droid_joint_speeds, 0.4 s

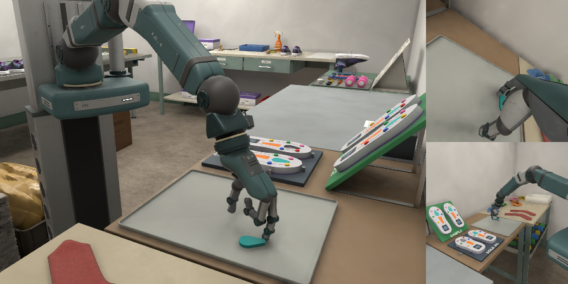R joints -3 61 62 31 0, 762 55 27, -19 -1 -98, 98 6 -20, 49, tips 15 3 124, 16 91 125, 6 43 74. Torso joints 624. Camera 1171 -352 388, -74 58 -34, 62 79 0

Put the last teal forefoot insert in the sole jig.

[0.06, 0.14, -0.27, 0.11, -0.01, 0.48, 0.000, 0.000, 0.000, 0.000, 0.000, 0.000, 0.000, 0.000, 0.000, 0.000]
